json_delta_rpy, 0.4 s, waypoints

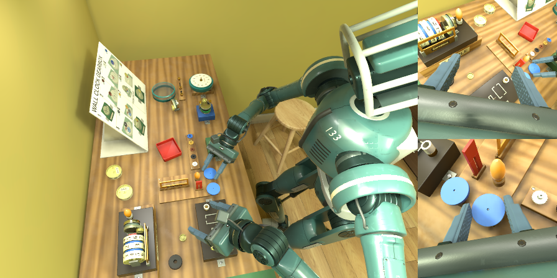R 445 -5 28, 44 59 -68, 80 -60 0, 49. L 458 256 228, 67 -48 -57, -58 -81 0, 80. Base. Camera 450 525 912, 1 -62 -79, -100 -4 2

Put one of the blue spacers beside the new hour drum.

{"right": {"position": {"x": -1.0, "y": 33.4, "z": 86.1}, "rotation": {"roll": 0.7, "pitch": 20.1, "yaw": -18.6}, "grip": 0.40}, "left": {"position": {"x": 0.3, "y": -0.1, "z": -0.1}, "rotation": {"roll": -0.1, "pitch": 0.1, "yaw": 0.0}}}
